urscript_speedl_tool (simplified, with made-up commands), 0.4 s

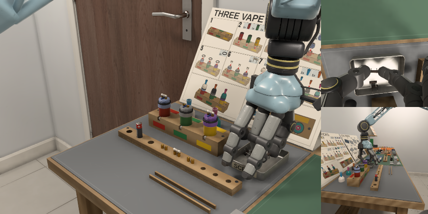R 217 412 663, -7 100 -5, -78 -8 -62, 13, tips 0 -20 176, 30 103 173, 0 17 178, -30 94 176. Camera 448, -1 42 91, 100 3 0

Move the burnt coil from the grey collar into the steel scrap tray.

speedl(in_tool([0.000, 0.000, 0.009, 0.00, 0.00, 0.00]), a=5)
rq_move(254)
set_thumb([0.000, -0.012, 0.003])
set_index([0.000, -0.008, 0.007])
set_middle([0.000, 0.014, 0.005])
set_ring([0.000, 0.000, 0.000])
